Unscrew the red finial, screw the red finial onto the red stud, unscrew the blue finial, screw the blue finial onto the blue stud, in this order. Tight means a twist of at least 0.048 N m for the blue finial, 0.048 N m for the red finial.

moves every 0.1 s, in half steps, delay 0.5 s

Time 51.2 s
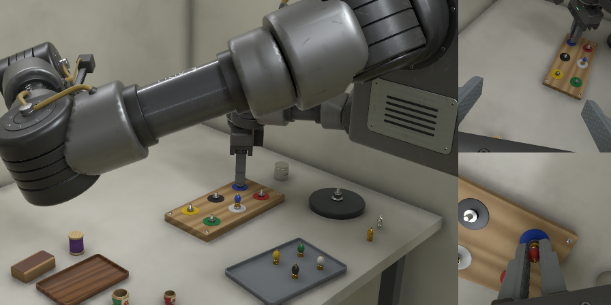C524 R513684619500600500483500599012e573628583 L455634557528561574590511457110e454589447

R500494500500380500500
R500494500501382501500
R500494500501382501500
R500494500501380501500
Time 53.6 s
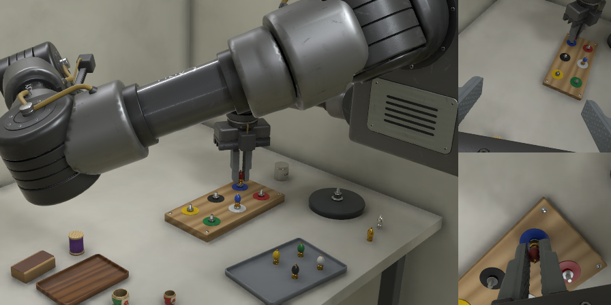C524 R513684619500600500592500538012e575627589 L455634558528561574590511457110e454589447

R501494499500502500510
R501494499500502500509
hold
hold
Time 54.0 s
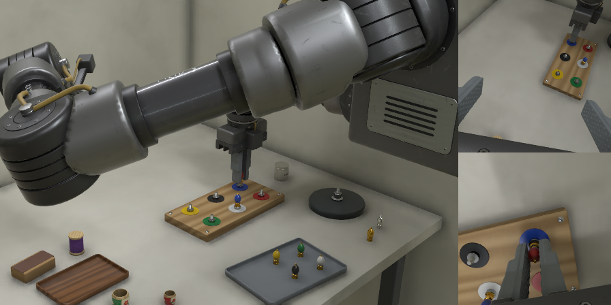C524 R513684619500600500568500574012e574625592 L455634558528561574590511457110e454589447

R500502500500510500500
R500502500500548500500
R500502500500590500500
R501500499500614500500
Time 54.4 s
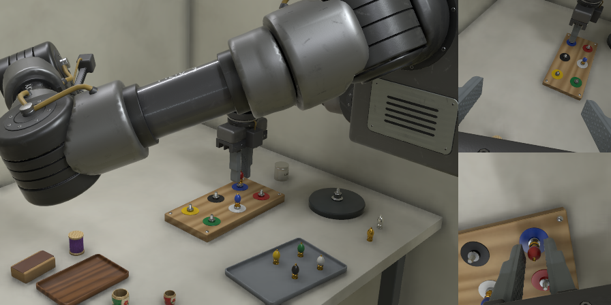C524 R513683619500600500568500574022e574625592 L455633557528561574590511457110e454589447

R501500499500618500500
R500500500500618500500
R500500500500618500500
R500500500500620500500
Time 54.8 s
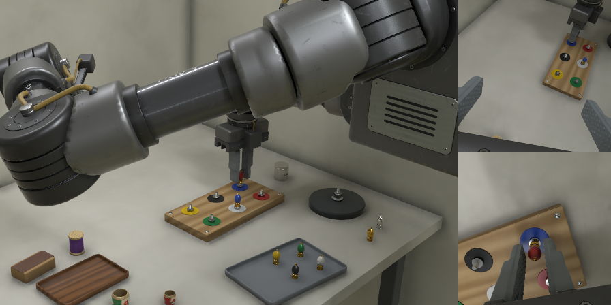C524 R513683619500600500587500549021e575627589 L455634558528561574590511457110e454589447

R500500500500620500500
R500500500501618499500
R500502500501618499500
R500500500500618500500
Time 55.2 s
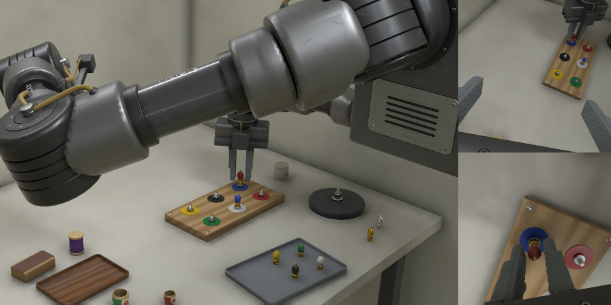C524 R513683619500600499595500468021e577631584 L455634557528561574590511457110e454589447

R501500501500620500500
R501500501500618500500
R500500500501618499500
R500500500500618500500
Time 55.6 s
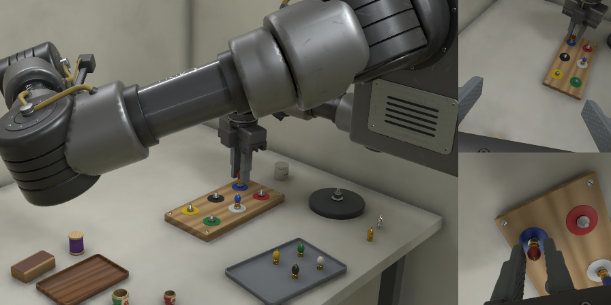C524 R513683619500600499549499413021e579632583 L455634557528561574590511457110e454589447

R500500500500620500500
R500500500500618500500
R500500500501618499500
R500500500501620499500
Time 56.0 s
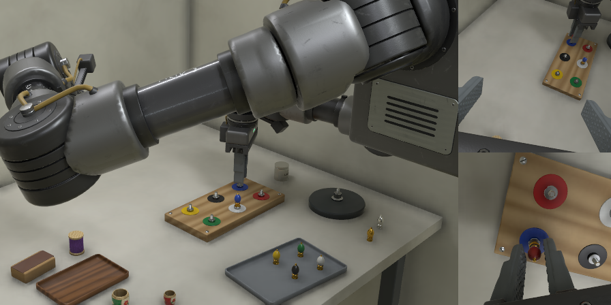C524 R513683619500600500459500409021e581634582 L455634557528561574590511457110e454589447

R501500499500620500500
R500500500500618500500
R500500500500618500500
R500500500500618500500
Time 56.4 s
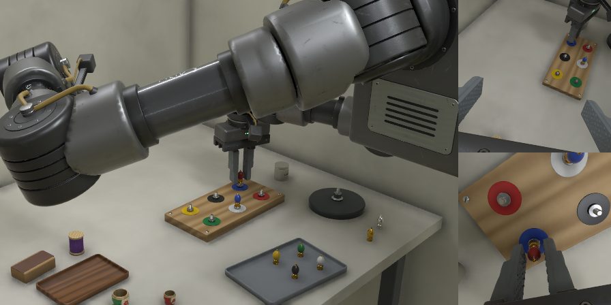C524 R513683619500600500405500470021e580633582 L455634557528561574590511457110e454589447

R500500500500618500500e469478501
R500500500501618499500
R500500500501620499500
R500500500500618500500e479484497
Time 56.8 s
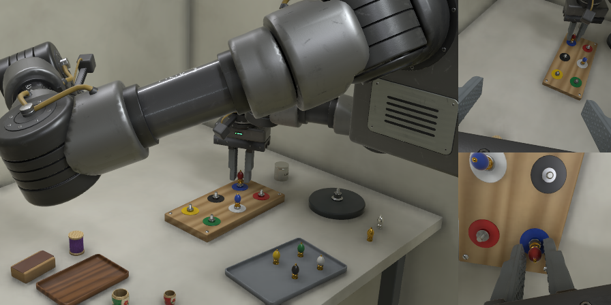C524 R513684619500600500414500551021e577631583 L455634557528561574590511457110e454589447

R500500500500612500500e490492498
R501500499500574500500
hold
hold
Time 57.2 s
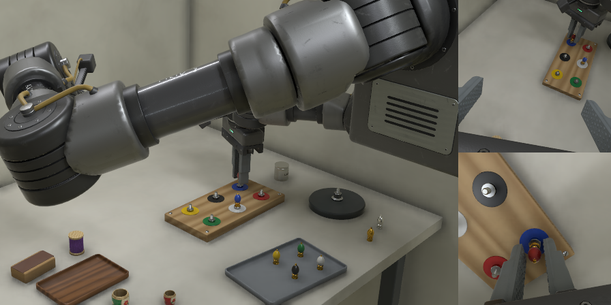C524 R513684619500600500480500598021e571627583 L455634557528561574590511457110e454589447

R500500500499500499479
hold
hold
R501500499500498500500
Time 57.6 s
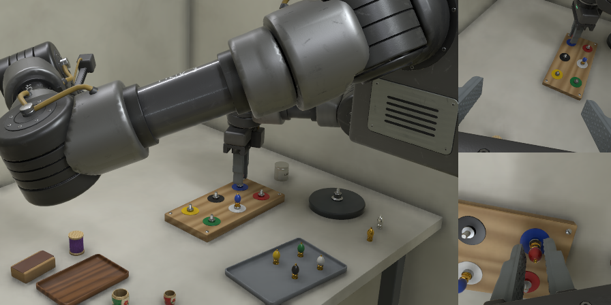C524 R513684619500600500533500594021e569625582 L455633557528561574590511457110e454589447

R501500499500490500500
R501500499500454500500
R500498500500412500500
R500498500500386500500
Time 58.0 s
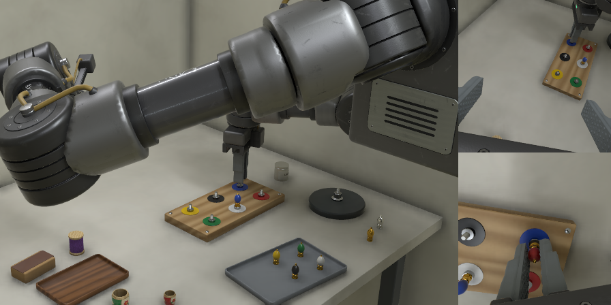C524 R513684619500600500533500594013e569625583 L455634557528561574590511457110e454589447

R500496500500378500500
R500496500501378501500
R500496500501380501500
R500496500500380500500
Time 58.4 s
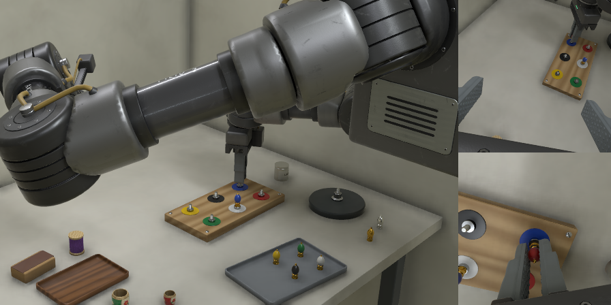C524 R513684619500600500504500600012e572627583 L455634557528561574590511457110e454589447

R500496500500382500500
R500496500500382500500
R500496500500382500500
R500496500500380500500
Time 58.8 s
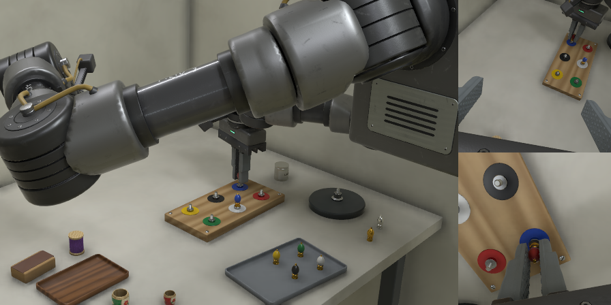C524 R513684619500600500428500569012e577631583 L455634558528561574590511457110e454589447

R500496500500380500500
R500496500500382500500
R500496500500382500500
R500494500501382501500
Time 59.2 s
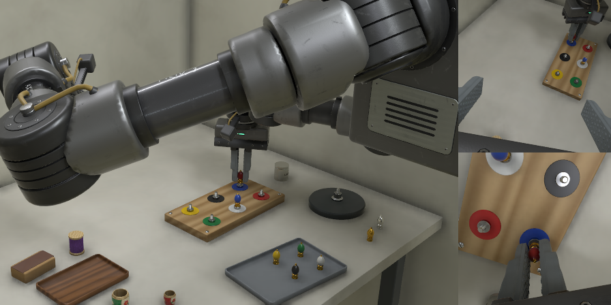C524 R513684619500600500400500503012e580633582 L455634557528561574590511457110e454589447

R500494500501380501500
R500494500500380500500
R500494500500382500500
R500494500500382500500
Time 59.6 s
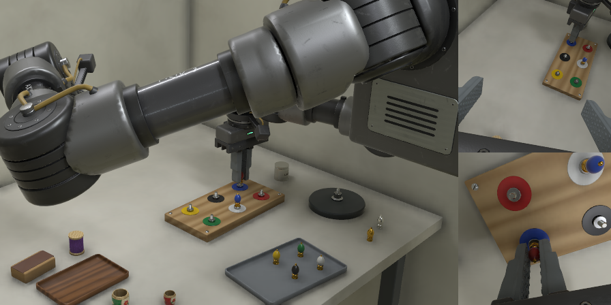C524 R513684619500600500439500421012e581634582 L455634557528561574590511457110e454589447

R500494500500382500500
R500494500501382501500
R500494500501382501500
R500494500501382501500
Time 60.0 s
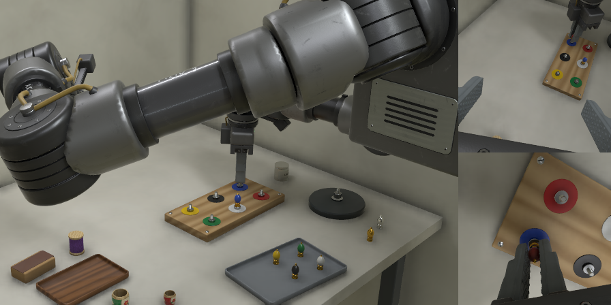C524 R513684619500600499518499402012e580633582 L455634558528561574590511457110e454589447

R500494500501382499500
R500494500501382499500
R500494500500382500500
R501494499500380500500
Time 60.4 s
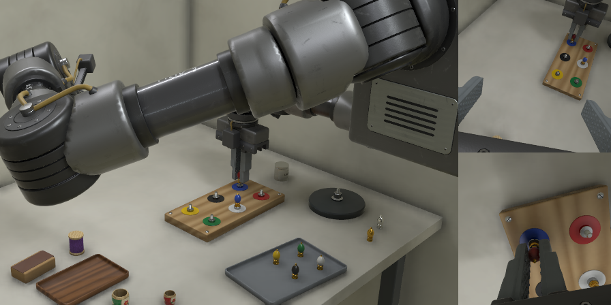C524 R513683619500600499579500439012e578632583 L455634558528561574590511457110e454589447

R501494499500390500500e492488512
R501494499500428500500
R501494499500472500500
hold
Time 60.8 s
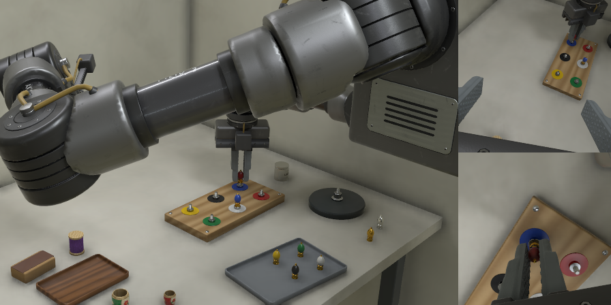C524 R513683619501600500596500528012e575627589 L455634558528561574590511457110e454589447

hold
R500494500500502500510
R500494500500502500509
hold
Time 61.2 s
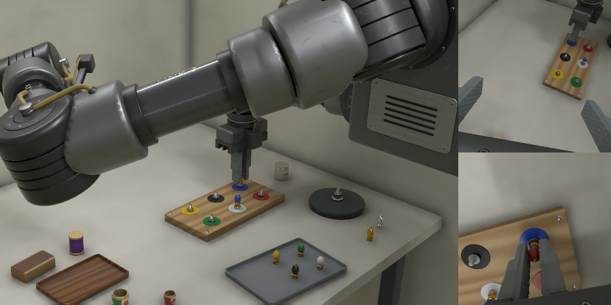C524 R513683619500600500569500573012e574625591 L455634558528561574590511457110e454589447

hold
R501502499500508500500
R501504499500546500500
R501502499500588500500
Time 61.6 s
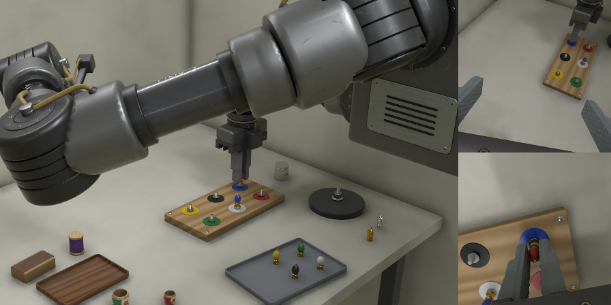C524 R513683619500600500569500573015e574625591 L455634558528561574590511457110e454589447

R501500499500614500500
R500500500500620500500
R500502500500620500500
R500502500500618500500
